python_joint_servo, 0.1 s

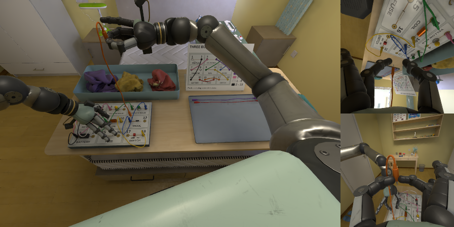R joints 63 40 -45 103 -37 27 164, 572 28 494, 7 100 0, 100 -7 0, 5, tips 0 -13 129, 23 82 143, 0 9 130, -23 82 143. L joints 102 53 -113 110 -46 13 -20, 531 145 176, 10 -50 -86, 98 18 0, 23, tips 0 21 145, 23 -101 130, 0 -19 147, -23 -103 129. Torso joints 768. Base. Head -19 54. Camera 125 -23 685, 55 -19 -81, -32 -95 0
right.servo_j([1.094, 0.705, -0.782, 1.798, -0.654, 0.468, 2.858])
right.gripper.move(0.005)
right.move_thumb(0.000, -0.013, 0.129)
right.move_index(0.023, 0.082, 0.143)
right.move_middle(0.000, 0.009, 0.130)
right.move_ring(-0.023, 0.082, 0.143)
left.servo_j([1.782, 0.920, -1.980, 1.915, -0.801, 0.234, -0.343])
left.gripper.move(0.023)
left.move_thumb(0.000, 0.021, 0.145)
left.move_index(0.023, -0.101, 0.130)
left.move_middle(0.000, -0.019, 0.147)
left.move_ring(-0.023, -0.103, 0.129)
torso.move(0.768)
base.move(0.000, 0.000, 0.000)
head.move(-0.323, 0.944)

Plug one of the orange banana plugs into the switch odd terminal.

right.gripper.move(0.000)
right.move_thumb(0.000, -0.010, 0.127)
right.move_index(0.023, 0.083, 0.142)
right.move_middle(0.000, 0.004, 0.127)
left.servo_j([1.781, 0.912, -1.972, 1.932, -0.809, 0.203, -0.291])
left.gripper.move(0.025)
left.move_thumb(0.000, 0.023, 0.145)
left.move_index(0.023, -0.103, 0.129)
left.move_middle(0.000, -0.021, 0.147)
left.move_ring(-0.023, -0.102, 0.128)
head.move(-0.321, 0.944)
